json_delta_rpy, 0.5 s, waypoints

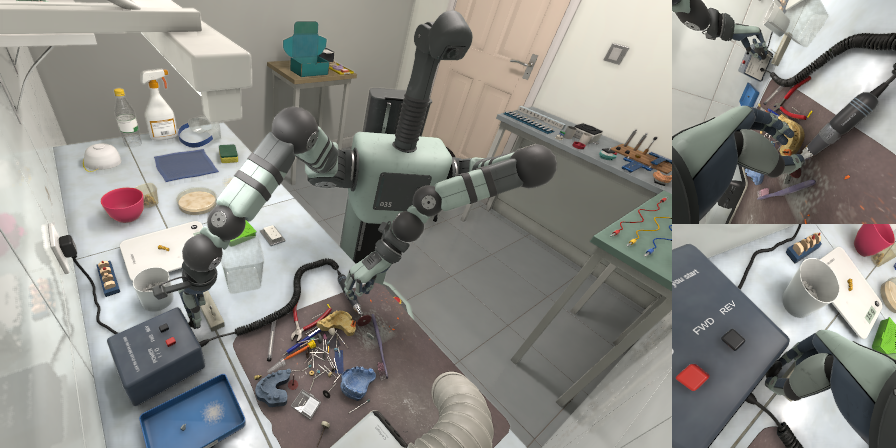R 459 -501 48, 42 13 -90, -74 -53 -42, 9, tips 12 24 104, 13 55 105, 5 38 53, -9 36 47. L 383 -128 66, 12 4 -99, -37 93 0, 24, tips 12 -21 105, 20 -58 105, 5 -58 105, -8 -34 55. Base. Camera 942 -295 728, -77 12 -62, 6 99 11

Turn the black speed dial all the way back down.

{"right": {"position": {"x": 2.0, "y": 0.9, "z": -0.2}, "rotation": {"roll": -13.5, "pitch": 17.8, "yaw": -2.1}, "grip": 0.00, "thumb": {"thumb_x": 1.9, "thumb_y": 14.8, "thumb_z": -4.7}, "index": {"index_x": 2.1, "index_y": -14.2, "index_z": -4.4}, "middle": {"middle_x": 0.0, "middle_y": 0.0, "middle_z": -0.1}, "ring": {"ring_x": 0.0, "ring_y": -0.7, "ring_z": 0.1}}, "left": {"position": {"x": 0.3, "y": 0.0, "z": -0.1}, "thumb": {"thumb_x": -0.1, "thumb_y": -0.1, "thumb_z": 0.0}, "index": {"index_x": 0.0, "index_y": -0.8, "index_z": 0.0}, "middle": {"middle_x": 0.0, "middle_y": 0.2, "middle_z": 0.0}, "ring": {"ring_x": 0.0, "ring_y": 0.0, "ring_z": -0.2}}, "base": {"forward": 0.1, "left": -0.2, "turn_left": 0.0}}
